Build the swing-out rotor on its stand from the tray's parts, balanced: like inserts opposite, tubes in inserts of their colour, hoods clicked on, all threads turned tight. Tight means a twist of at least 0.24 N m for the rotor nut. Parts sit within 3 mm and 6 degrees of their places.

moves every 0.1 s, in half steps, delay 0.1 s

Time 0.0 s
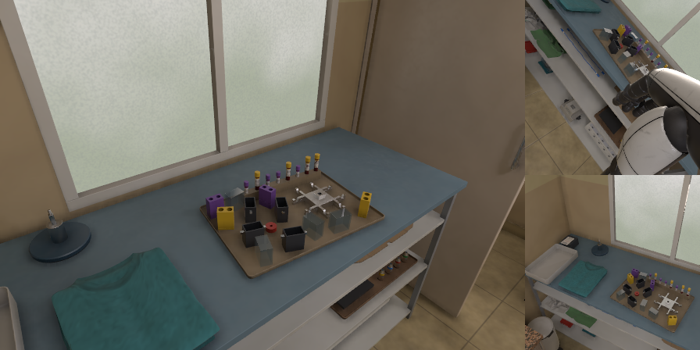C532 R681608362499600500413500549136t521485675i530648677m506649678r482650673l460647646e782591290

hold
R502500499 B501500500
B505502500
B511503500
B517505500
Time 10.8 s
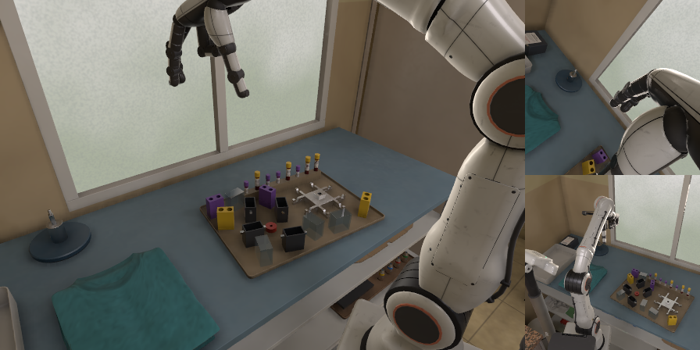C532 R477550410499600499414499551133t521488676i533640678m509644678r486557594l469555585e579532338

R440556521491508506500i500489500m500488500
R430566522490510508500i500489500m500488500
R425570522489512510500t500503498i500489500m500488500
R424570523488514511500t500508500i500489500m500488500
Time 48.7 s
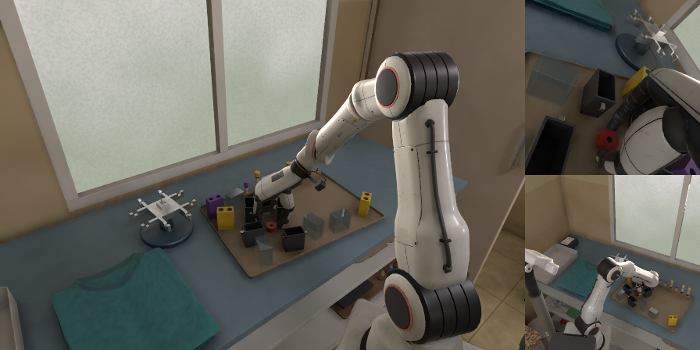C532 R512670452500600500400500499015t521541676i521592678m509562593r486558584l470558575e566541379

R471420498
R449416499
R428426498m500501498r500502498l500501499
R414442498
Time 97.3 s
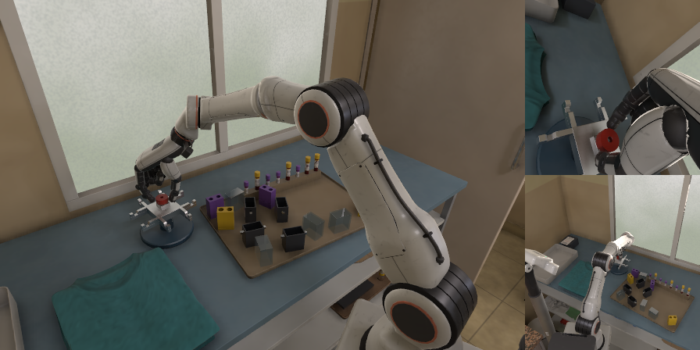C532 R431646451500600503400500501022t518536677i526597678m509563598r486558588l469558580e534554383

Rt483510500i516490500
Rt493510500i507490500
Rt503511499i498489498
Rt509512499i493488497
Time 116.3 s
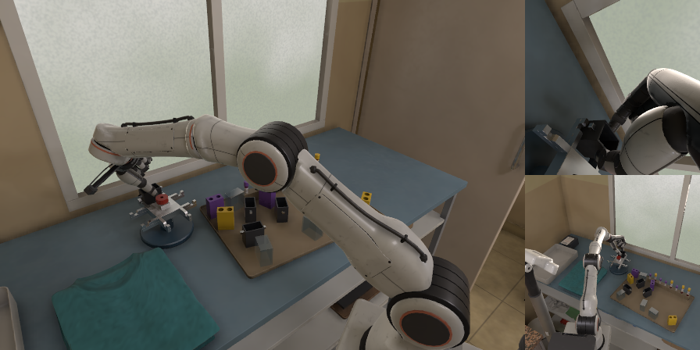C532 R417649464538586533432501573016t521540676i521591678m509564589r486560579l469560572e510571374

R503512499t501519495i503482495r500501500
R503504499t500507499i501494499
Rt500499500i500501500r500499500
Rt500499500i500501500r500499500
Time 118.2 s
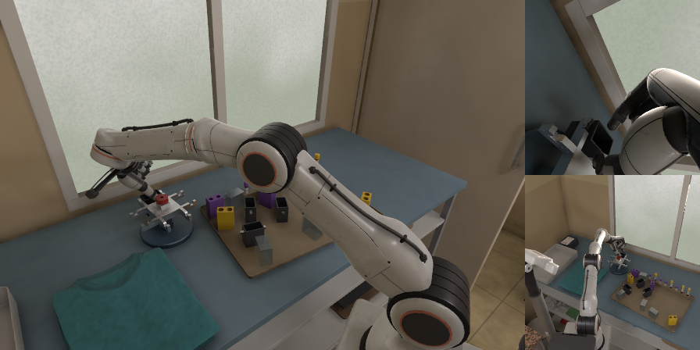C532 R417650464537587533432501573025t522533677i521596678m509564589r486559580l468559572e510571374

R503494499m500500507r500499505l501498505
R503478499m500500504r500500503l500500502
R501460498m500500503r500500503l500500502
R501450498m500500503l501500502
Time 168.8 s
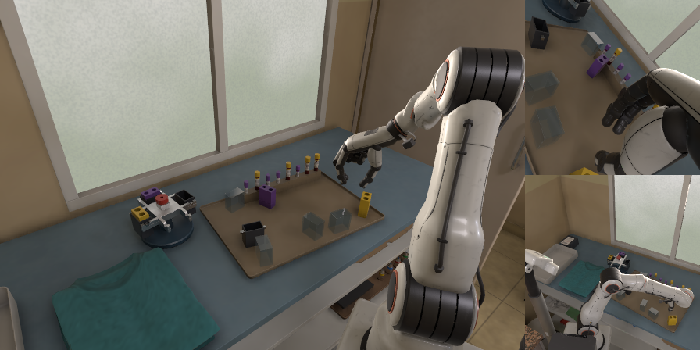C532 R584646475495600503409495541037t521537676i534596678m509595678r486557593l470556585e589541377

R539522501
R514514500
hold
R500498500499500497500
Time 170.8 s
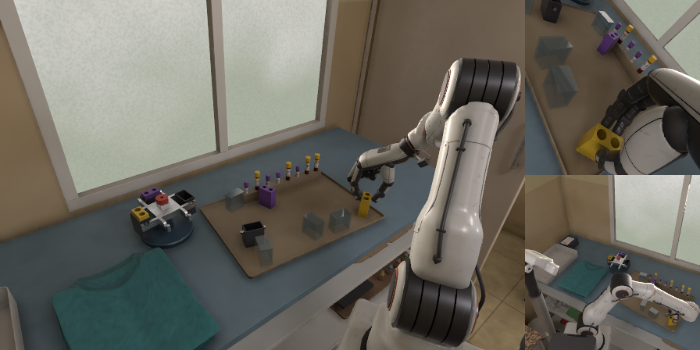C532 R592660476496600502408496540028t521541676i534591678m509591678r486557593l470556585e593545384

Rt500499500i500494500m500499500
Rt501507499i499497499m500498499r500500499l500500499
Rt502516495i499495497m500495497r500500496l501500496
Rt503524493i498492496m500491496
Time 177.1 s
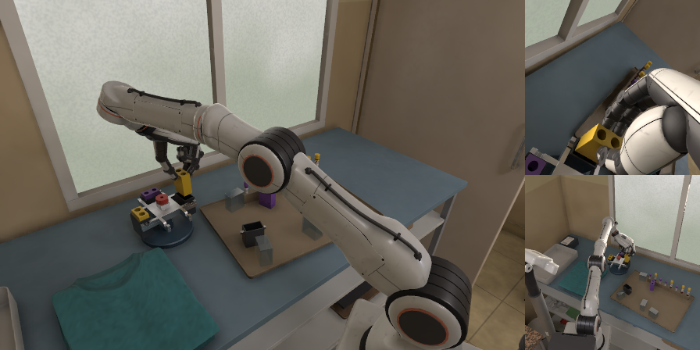C532 R444632464503600503572496569023t521544676i533588678m509589677r486560579l469560572e510576381

hold
R504498500
hold
hold
hold
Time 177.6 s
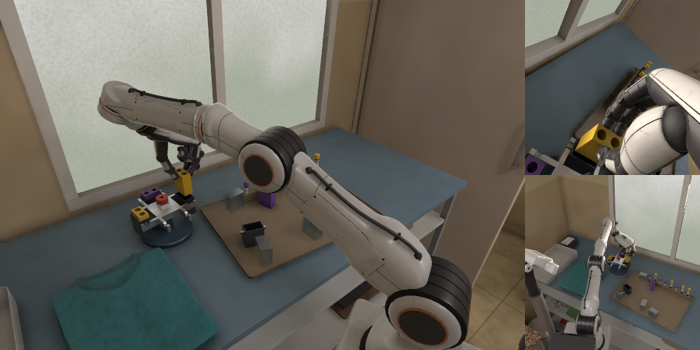C532 R444632464503600503572496569023t521544676i533588678m509589677r486560579l469560572e510576381

R504500498
R503502495498502503500
R504506493
R504508498
R503510499
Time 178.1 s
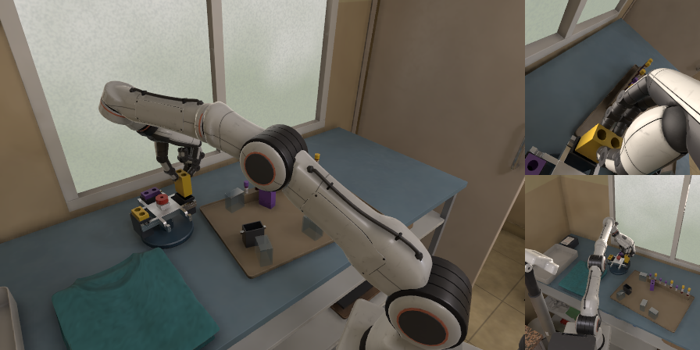C532 R445633463501600502573498568023t521544676i533588678m509589677r486560579l469560572e511575381

R503510499
R504510498
R501508498
R501504498
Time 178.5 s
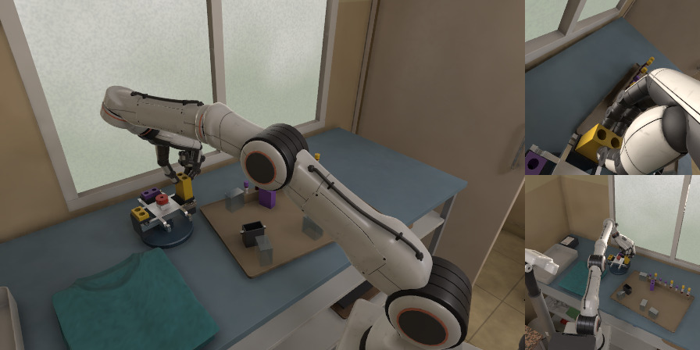C532 R445636463501600502573498568023t521544676i533588678m509589677r486560579l469560572e511575381

hold
hold
R503498499
R503500499
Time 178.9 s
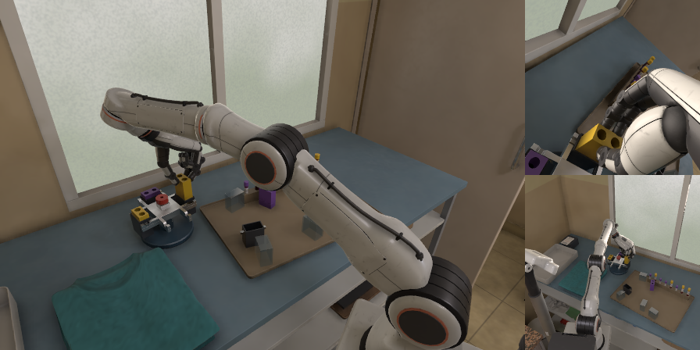C532 R445636463501600502573498568023t521544676i533588678m509589677r486560579l469560572e511575381

R503506499
R503516499
R503528499
R503536499
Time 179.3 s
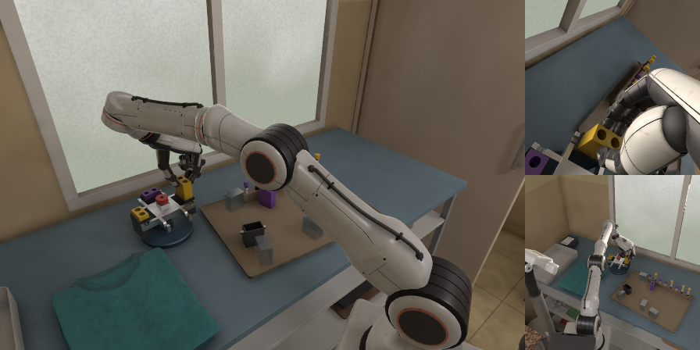C532 R445640464501600502573498569023t521544676i533588678m509589677r486560579l469560572e511575381

R503538499
R502534501
R503524499
R503514499t501512497i499493498m500494498
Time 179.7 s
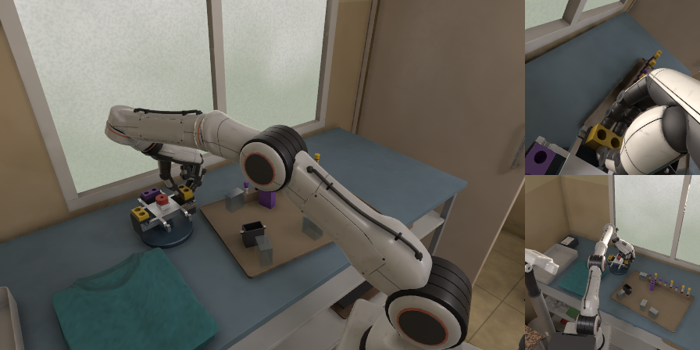C532 R445648464502600502573498568023t521544676i533588678m509589677r486560579l469560572e511576381

Rt500502500i500499500m500499500
Rt500499500i500501500m500501500
Rt500499500i500502500m500502500
Rt500499500i500502500m500502500
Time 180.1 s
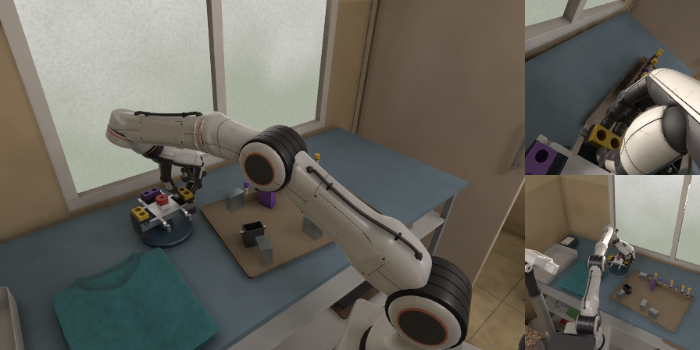C532 R445649464501600502573498568026t521542676i534590678m509590678r486560579l469560572e511576381

Rt500499500i500502500m500502500
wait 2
Ri500502500r500499502l500499502
Rm500501500r500496504
Rt501499500r500498509l501497507
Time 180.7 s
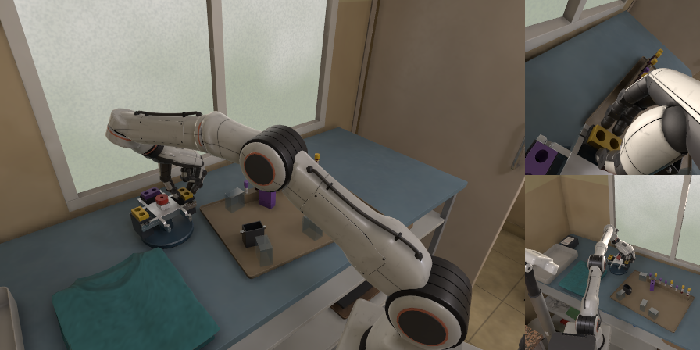C532 R445649464501600502573498568030t521541676i534592678m509592678r486560580l469559572e511576381

Rr500499506l501498504
Rr500500505l501498508
Rt500499500r500500503l501499506
Rr500500503
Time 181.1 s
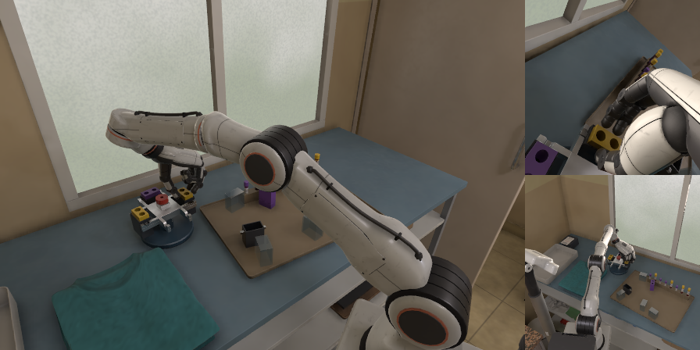C532 R445649464501600502573498568032t521540676i534593678m509593678r486557588l469556579e511576381

R503494499r500500503
R504480500r500500503l500500501
R515464507r500500503l500500501
R536448518500496500500
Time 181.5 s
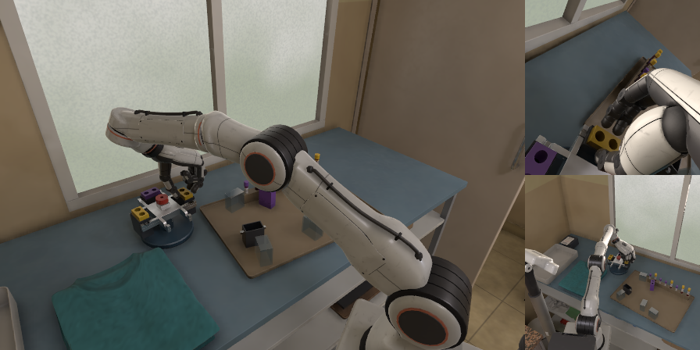C532 R445647464501600502573498568032t521539676i534593678m509593678r486557592l470556584e511575381

R558448532500494500500t500503500i500497500m500498500
R578456544500492500500t500504499i500496499m500498499l501500499
R585476549501492498500t500500501i500498500m500499500l501500500
R590486552501492498500t500501500i500498500m500499500
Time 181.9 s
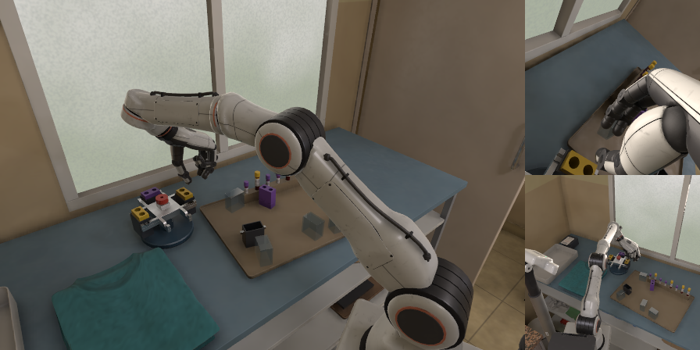C532 R456637470501600502570498571029t521541676i534591678m509592678r486557593l470556584e519565381

R590494549501492498500t501508498i499495499m500496499r499500497l500500498
R590498549501492498500t500501500i500499500m501500500r499500500l500500501
R590500549503492499500i500502500m500500501r500500501l500500501
R590500552503492499500r500500502
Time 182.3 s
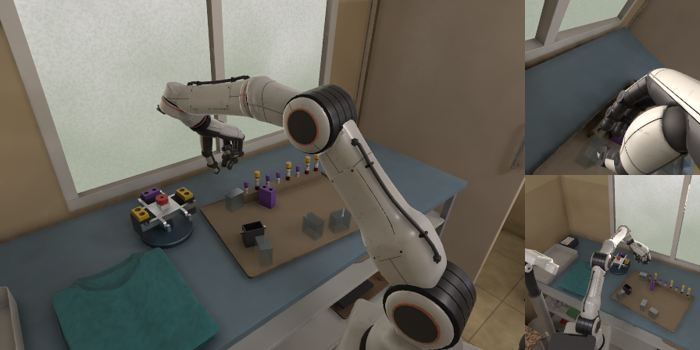C532 R477636483502600502564497576022t522545676i533588678m509590677r486557592l470556584e534554382

R590500549503492499500
R590500549501492498500
R590500549501492498500
R589500551503492499500
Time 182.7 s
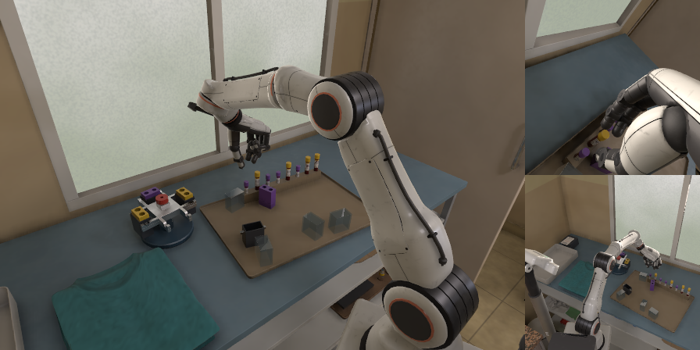C532 R494637493502600503560496580027t521542677i533591678m509591678r486557594l470556585e541551383

R589500551503492499500
R587502550503492499500
R588504548504492498500
R586508547504492498500
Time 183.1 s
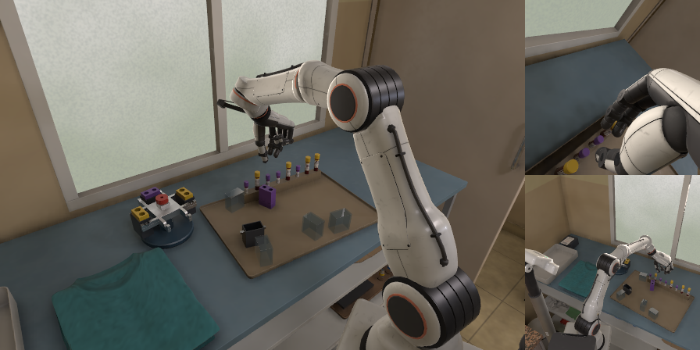C532 R513637505503600503554496584027t521542677i533591678m509591678r486557594l470556585e549549386

R573512541503492499500
R549516528
R525514513503498499500
R508506503
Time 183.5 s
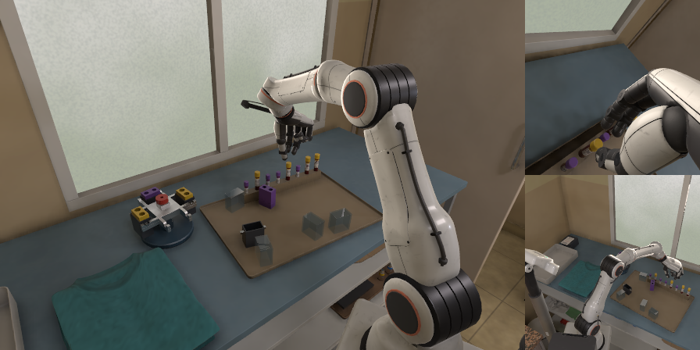C532 R529641514503600504550495587027t521542677i533591678m509591678r486557594l470556585e555549389

hold
hold
hold
hold
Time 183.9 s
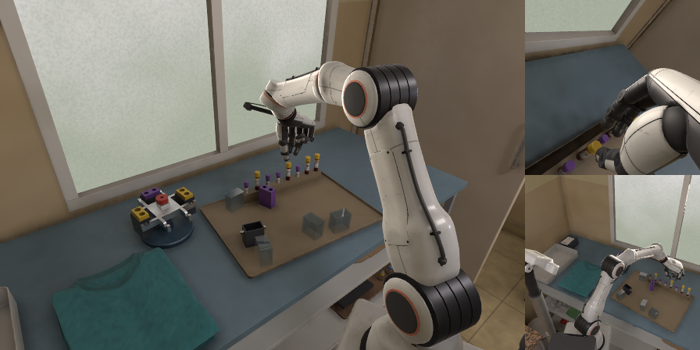C532 R529641515503600505549494587027t521542677i533591678m509591678r486557594l470556585e555549389

hold
R500498496
R499498494
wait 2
R501498498
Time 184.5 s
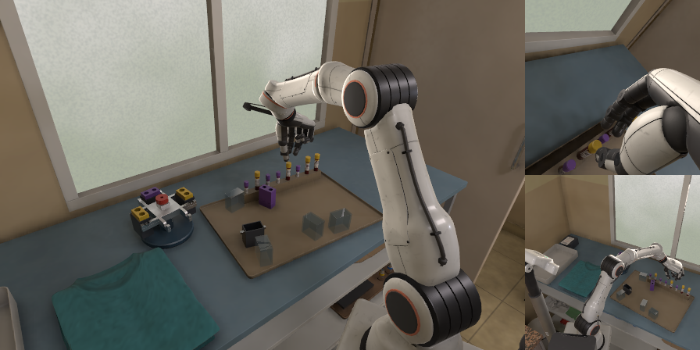C532 R529641514503600505549494587027t521542677i533591678m509591678r486557594l470556585e555549389

hold
R501506498
R499516497
R499530497
R499540497
R499538497
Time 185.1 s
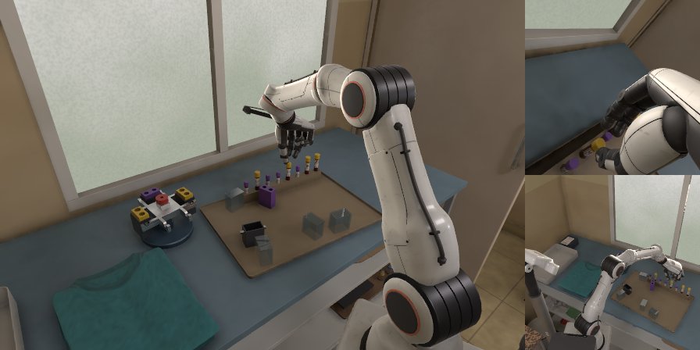C532 R529645514503600505549494587027t521542677i533591678m509591678r486557594l470556585e554550390

R501528498
R501512498
R502502497
hold
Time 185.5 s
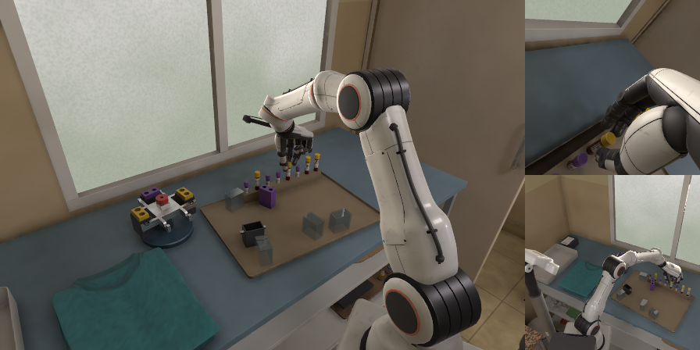C532 R529652514503600505549494587027t521542677i533591678m509591678r486557594l470556585e553551392

Rt500502500i500498500m500497500
Rt500506500i500495500m500494500
hold
Rt500505500i500495500m500494499
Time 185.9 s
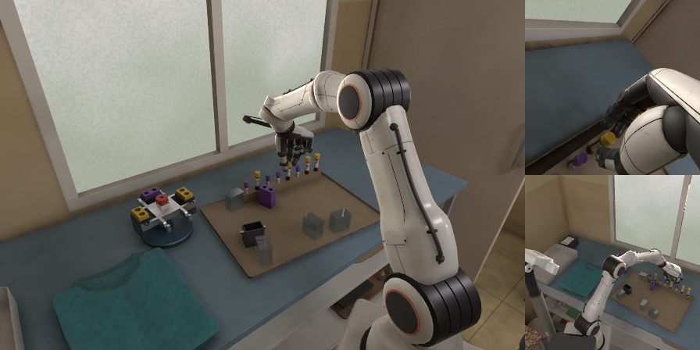C532 R529652514503600505549494587023t521544677i533589678m509588678r486557594l470556585e553551391

Rt500504500i500495500m500494499
Rt500504500i500495500m500494500
Rt500505500i500495500m500495500
Rt500501500i500499500m500499500
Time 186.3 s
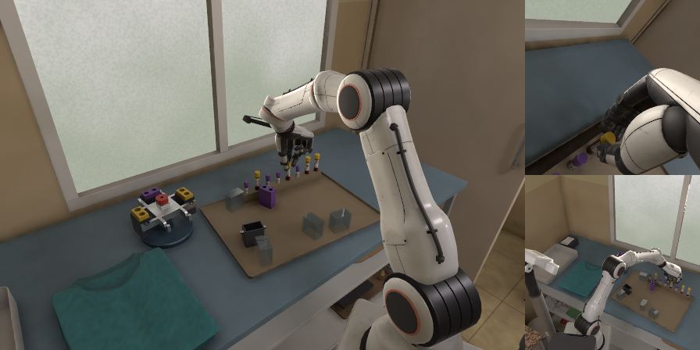C532 R529652514503600505549494587012t522549677i534583678m509581678r486557594l470556585e553551391

Rt500506498i500498499m500498498r500500499l500500499
Rt501511496i499496498m500496497r500500496l501500496
Rt501514496i499494498m500494497
Rr500500496l501501496
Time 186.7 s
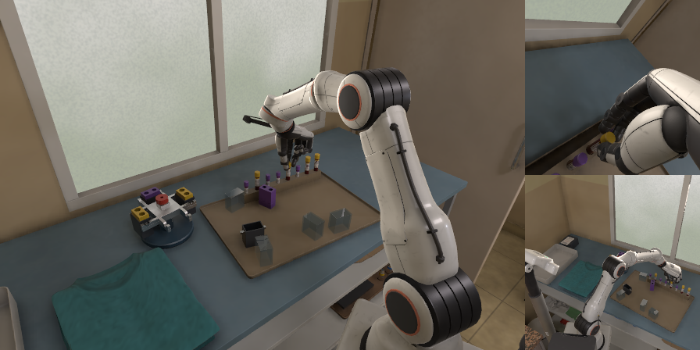C532 R529652514503600505549494587009t522550677i534582678m509581678r486557591l470556583e553551391

Ri499494498m499493497r500500496l501501496
Rt500508497i499495498m499495498r500500496
Rr500501496l501501497
Rr500501496l500501497
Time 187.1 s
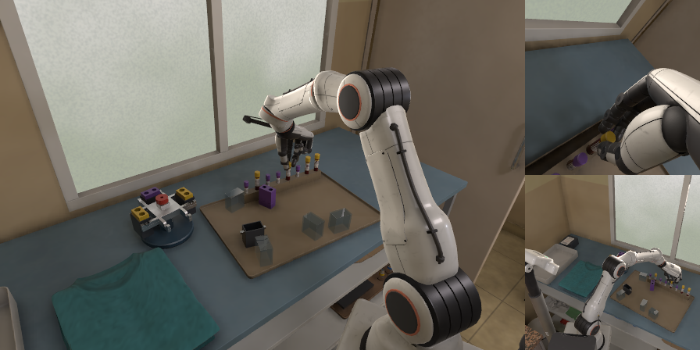C532 R529652514503600505549494587009t522551677i534582678m509580678r486557587l470557579e553551391

R501486498i499496499r500501496l500501497
R501468498
R501438498r499501497l500501497
R499414497
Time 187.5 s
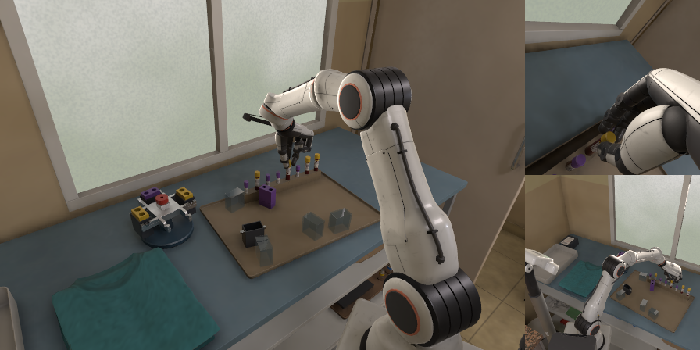C532 R529649514503600505549494587009t522550676i534581678m508580678r486558583l470558575e554550391

R487402487
R471408475500498500500t500509498r500502498l500501499
R447428460500496500500t500510497
R428452446498496499500t500511497i499495498m500495498r500502499
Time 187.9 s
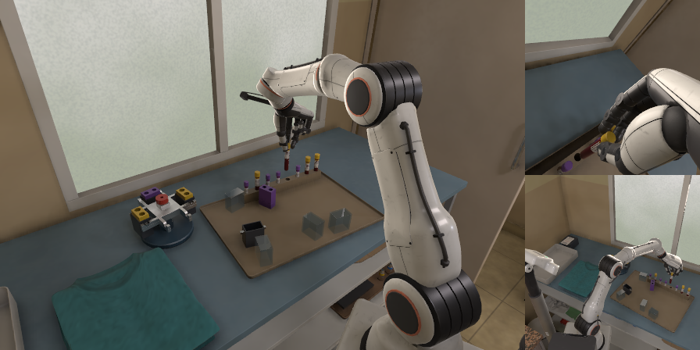C532 R524628511503600506549493587009t522550676i534581678m508580678r486559580l469559573e555545383

R414468437498494499500t501512496i499494498m500494497r500502499
R411478435498494499500
R411484435498494499500
R411488435497494501500
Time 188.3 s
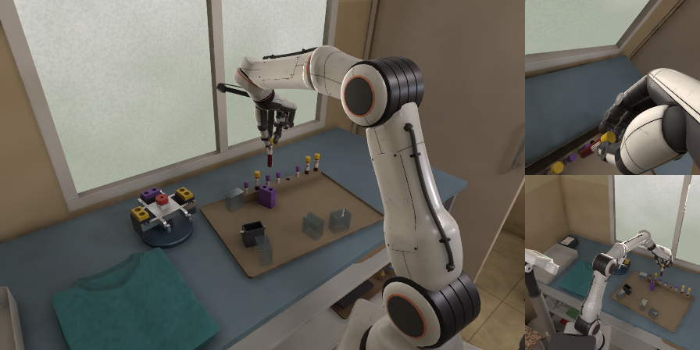C532 R509622500503600506546493589008t522551676i534581678m509580677r486561579l469560572e551544378

R410490432499494502500
R412490433499494502500
R412490433497494501500
R413490436497496501500
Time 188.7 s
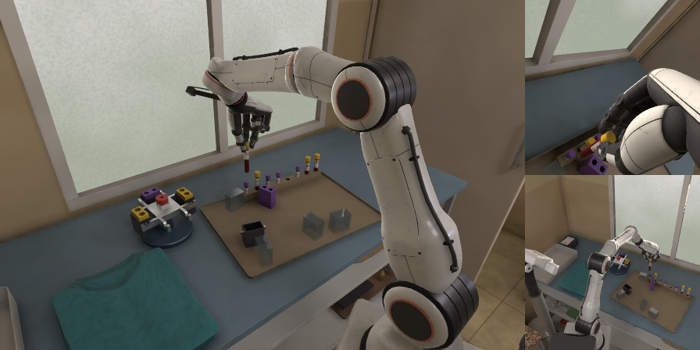C532 R487619484503600506542493591008t522551676i534581678m509580677r486561579l469560572e545543372

R413488436499494502500
R412490433499494502500
R414490434498494499500
R414490437498494499500
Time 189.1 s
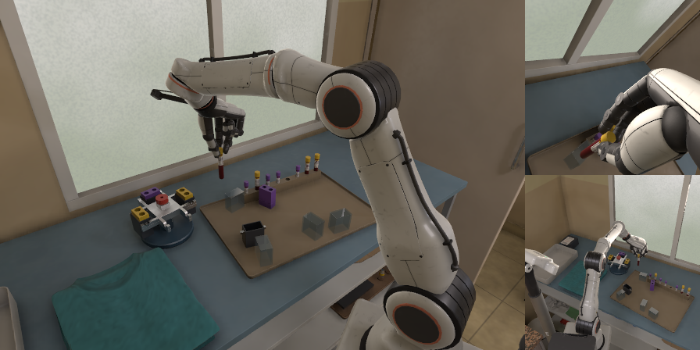C532 R468617470503600506538493592008t522551676i534581678m509580677r486561579l469560572e538545369

R413488436499494502500
R413490436499494502500
R414490437497494501500
R413490436497494501500
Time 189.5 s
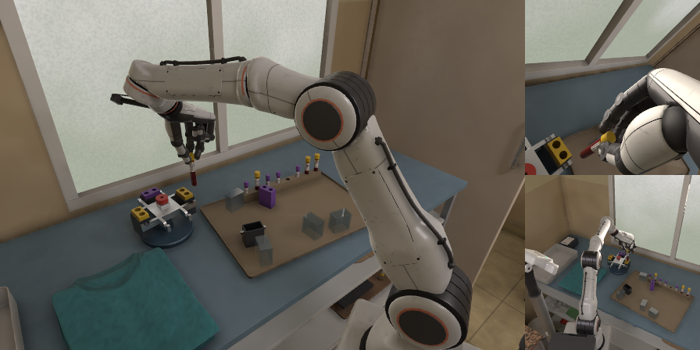C532 R449615456503600506534493594008t522551676i534581678m509580677r486561579l469560572e528550367

R414492437499494502500
R413498436499494502500
R416508438499494502500
R426522444
